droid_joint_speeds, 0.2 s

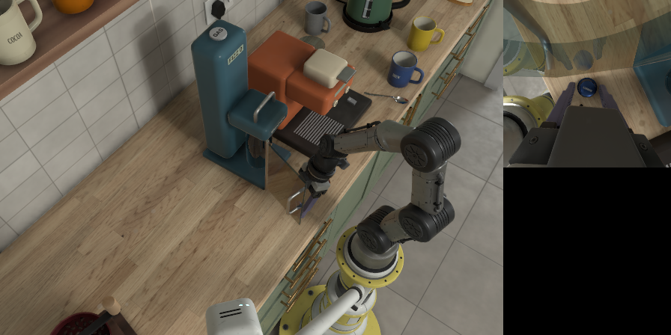R joints 13 -22 31 133 33 37 -103, 221 29 20, 15 30 -94, 89 -46 0, 47. Camera -77 564 1109, 36 -42 -83, -78 -63 -1

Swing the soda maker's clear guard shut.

[0.00, 0.00, 0.00, 0.00, 0.00, 0.00, 0.00, 0.45]
